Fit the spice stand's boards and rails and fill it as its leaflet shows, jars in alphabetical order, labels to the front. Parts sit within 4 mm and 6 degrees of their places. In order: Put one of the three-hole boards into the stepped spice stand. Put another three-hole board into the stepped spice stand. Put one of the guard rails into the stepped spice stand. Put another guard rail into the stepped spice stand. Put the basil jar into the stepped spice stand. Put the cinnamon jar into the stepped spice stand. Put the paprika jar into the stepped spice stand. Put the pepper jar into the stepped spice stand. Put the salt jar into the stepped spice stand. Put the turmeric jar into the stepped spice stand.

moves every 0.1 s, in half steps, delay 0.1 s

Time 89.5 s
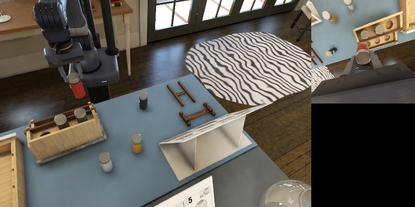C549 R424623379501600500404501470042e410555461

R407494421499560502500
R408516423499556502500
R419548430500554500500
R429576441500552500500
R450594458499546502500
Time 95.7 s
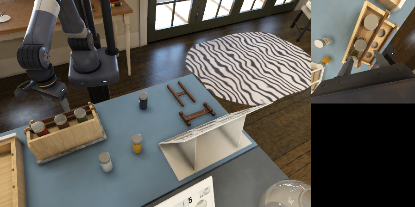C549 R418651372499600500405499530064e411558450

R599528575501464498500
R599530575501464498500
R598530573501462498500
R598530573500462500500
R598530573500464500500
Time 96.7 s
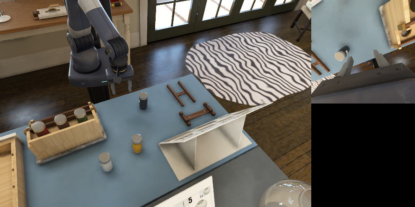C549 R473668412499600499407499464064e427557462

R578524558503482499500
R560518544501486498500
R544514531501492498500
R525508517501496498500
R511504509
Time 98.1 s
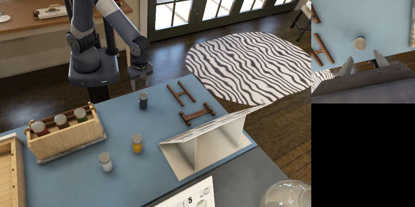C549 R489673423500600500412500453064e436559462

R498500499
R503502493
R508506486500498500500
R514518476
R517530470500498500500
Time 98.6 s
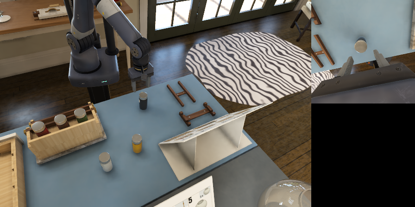C549 R491675420500600500412500452064e439561459

R512538477
R504538491
R501528498
R498518499
hold
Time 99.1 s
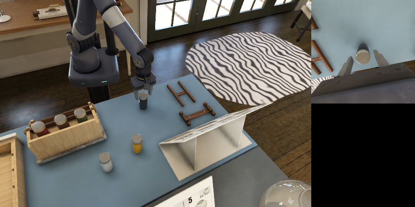C549 R493683416500600500412500452064e445565454

hold
R497498501
R497500501501500498460
R497500501500500500460
R497498501500500500460
R499498502500500500460
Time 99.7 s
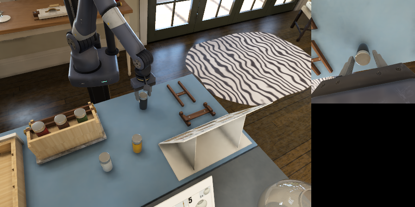C549 R493684417500600500412500452044e445565454

R497498501500500500460
R497498501500500500490
R497498501500500500490
R497498501500500500490
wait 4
R498484499
R494468498
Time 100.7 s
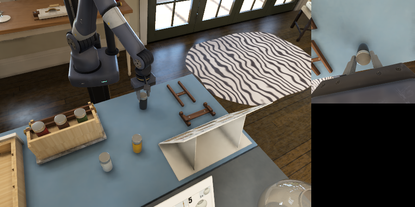C549 R493683417500600500412500452042e444565455

R477446493500504500500
R456428486500510500500
R431420478500514500500
R413422471500518500500
R403422467500522500500
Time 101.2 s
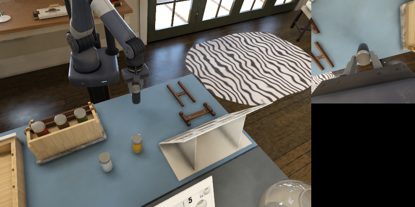C549 R478664412500600500408500461042e429557462

R403424467499522502500
R402424466499524502500
R402424466499526502500
R400430465500526500500
R394436463500526500500
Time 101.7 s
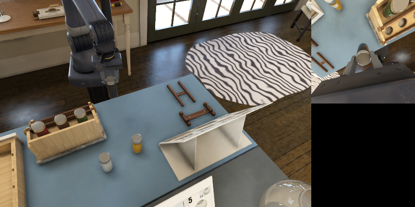C549 R449642402501600500401501486042e413553472

R387454458499526502500
R386480457499526502500
R397526462499526502500
R413570469499524502500
R440598478499520502500
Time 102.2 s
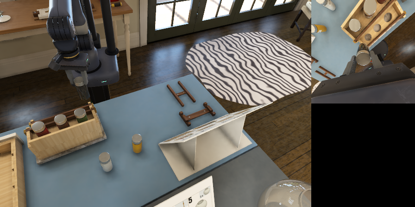C549 R424645393500600500400500508042e410553470

R464610487499518502500
R481600492499514502500
R491580496500510500500
R497554501500506500500
R499532502500504500500
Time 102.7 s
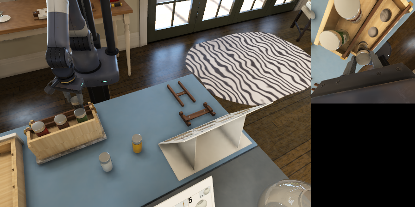C549 R418669391500600500402500519042e411556456

R499512502
R498502499
hold
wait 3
R501498503
hold
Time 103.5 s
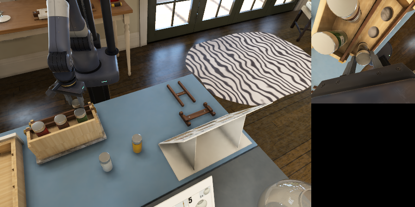C549 R418671391500600500402500520042e411557455

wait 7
R500500500
R500504500500498500500
R500506500
R499508502500498500500
R499508502
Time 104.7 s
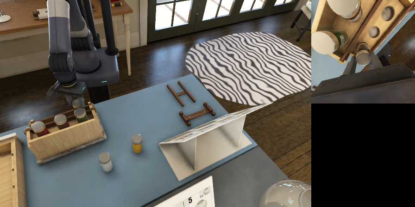C549 R419672391500600500402499519042e411557454

R498508499
R498510499
R499510502
R499510502
R499510502
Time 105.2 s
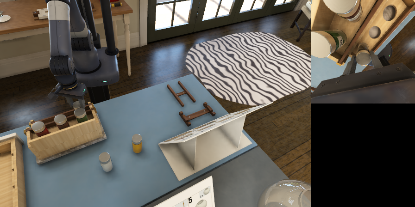C549 R419676391500600500402499518042e412558452

R499510502
R499508502
R497508501
R498510499
R500510500
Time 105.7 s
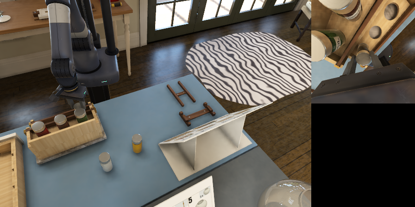C549 R419678391500600500402500518042e412559450

R499506502
R499498502
hold
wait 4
R500500500500500500511
hold
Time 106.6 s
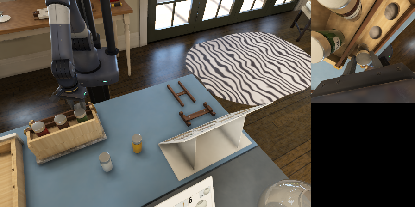C549 R419679391500600500402499518045e412559450

hold
hold
R497492501
R497482501
R499462502500504500511
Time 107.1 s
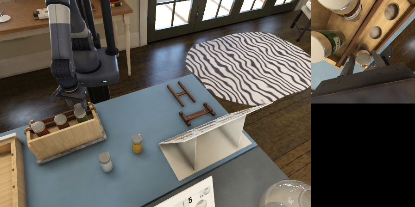C549 R419677391500600500402499518053e412558451

R502436501500510500500
R505414493500522500500
R513400484500534500500
R527402466500544500500
R542414444501552498500
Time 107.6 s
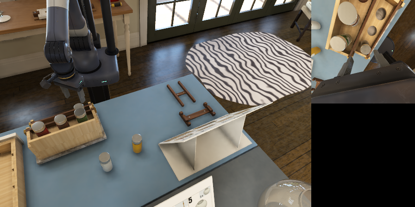C549 R422654387499600500410499543064e411555461

R555446425501556498500
R564480414501558498500
R570508408501562498500
R567528411500564500500
R566540413500564500500
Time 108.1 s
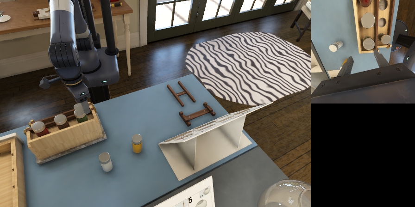C549 R439649364499600501448499585064e419563441

R565548416498560499500
R563554415499558497500
R562558417499554497500
R555560425498548499500
R548556435498538499500
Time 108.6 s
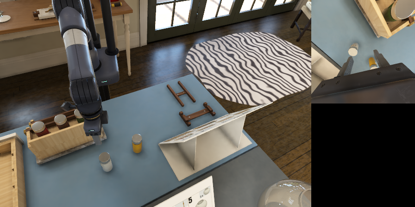C549 R456664341500600501498499600064e430582419

R538542451498526499500
R528534464498518499500
R517522475498510499500
R510512487
R505506493498502499500
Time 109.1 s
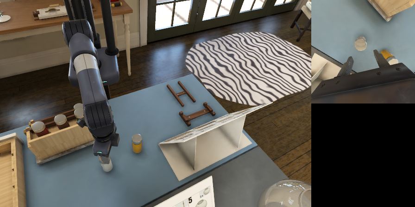C549 R463672332500600500513500599064e435596410

hold
hold
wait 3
R497496503
hold
R497498501
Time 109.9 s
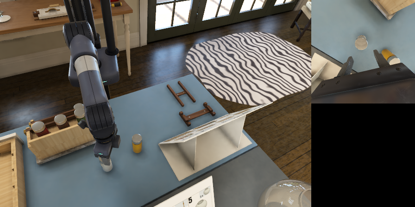C549 R463672331500600500514500599064e435596410

hold
hold
R497498503500492500500
R493498501500480500500
R491498501500462500500
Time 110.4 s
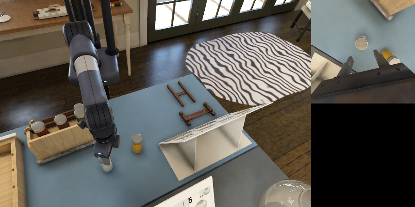C549 R463673331500600500509500600064e435596410

R489498500500446500500
R489498500500432500500
R487498499500420500500
R487498499500414500500
R488498502500414500500
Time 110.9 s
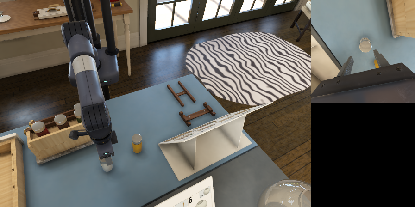C549 R460672331500600500450500586064e433595410

R488498502498416499500
R489498500498414499500
R491498501500414500500
R491498501500414500500
R488498502500414500500
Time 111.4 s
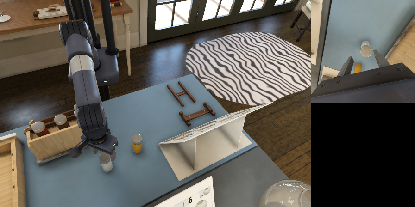C549 R458672331501600500402500522064e432595410

R488498502500414500500
R491498501499416502500
R491498501497416501500
R491498501498414499500
R489498500500414500500
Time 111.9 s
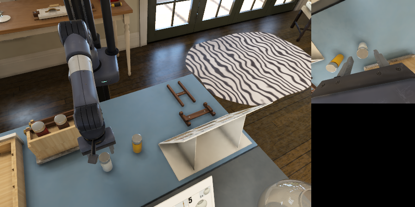C549 R456672330500600500417500444064e431594410

R489498500500414500500
R489498500500414500500
R489498500498414499500
R489498500498416499500
R488498502500422500500
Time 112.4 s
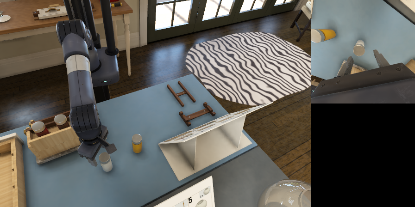C549 R453672330500600500484501401064e430594409

R488498502499432502500
R491498501498446499500
R493498501498462499500
R493498501500474500500
R496498500500484500500
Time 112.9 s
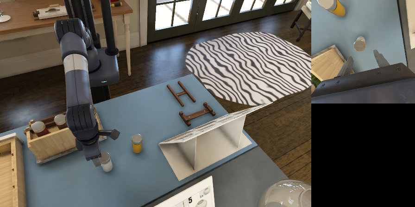C549 R451672330500600500536500407064e429593410

hold
R497498501500498500500
hold
hold
R506502507
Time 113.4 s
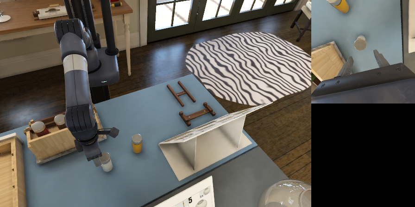C549 R451672330500600501541500409064e429594409

R513508510
R520520515
R524530516
R519536512498500499500
R507536505
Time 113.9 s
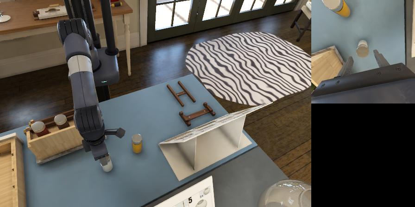C549 R456679332500600500541500409064e431594410

R499528502
R497518501
R498508504
hold
R499498502
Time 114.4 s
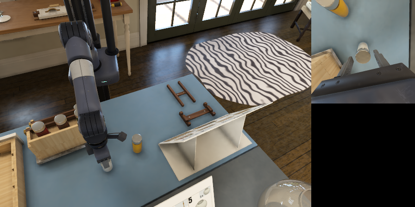C549 R456684333500600500541500409064e432595409

R498498499500500500460
R497498501500500500460
R497498501500500500460
R499498502500500500460
R499498502500500500460
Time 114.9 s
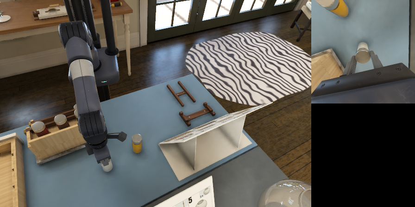C549 R456684332500600500541500409042e432595409

R499498502500500500490
R499500502500500500490
R499500502500500500490
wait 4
R499486502
R497470503500502500500
R496442505498506499500
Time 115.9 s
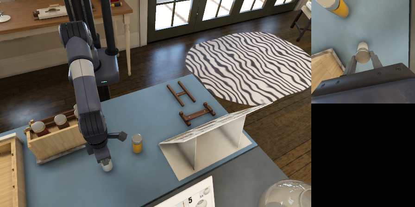C549 R456679333500600500540500408042e432594410

R493420508500512500500
R484398513500520500500
R474388522500528500500
R462390534500532500500
R451400545500534500500
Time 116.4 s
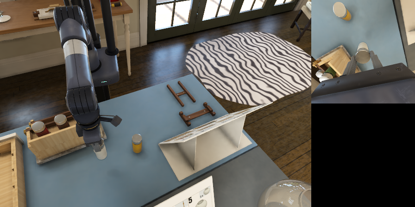C549 R451654337500600500520500402042e427582419

R439410553500538500500
R431420563503540499500
R424434568503540499500
R418446572500542500500
R414454577500542500500
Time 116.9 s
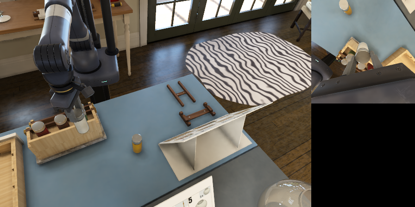C549 R432634354500600500482500402042e416565438

R411464580502540501500
R411478580502540501500
R411492580502538501500
R418522574500534500500
R427554563500532500500
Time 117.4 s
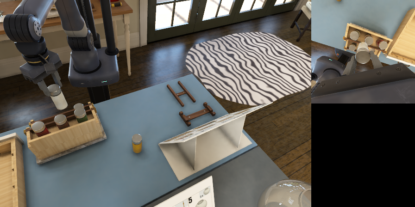C549 R407633378501600499445500416042e408555460

R447584545502528501500
R470606526501522503500
R489610511501512503500
R497604503
R500590500
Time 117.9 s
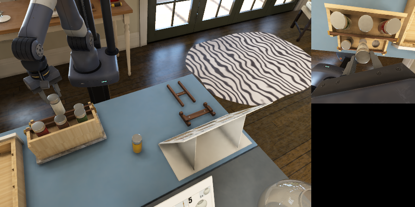C549 R401659383499600501434500424042e406556455

R500568500
R500544500
R499526502
R499510502
hold
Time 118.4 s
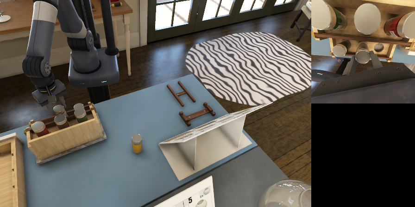C549 R401671383499600501435500424042e406559449

hold
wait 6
R499502502500498500500
R497506503500494500500
R497508503
R498508504
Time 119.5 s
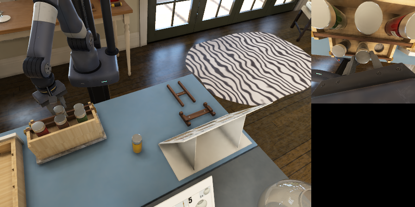C549 R401672383499600500437500423042e406559448

R499510502
R500510500
R500510500
R499510502
R499510502
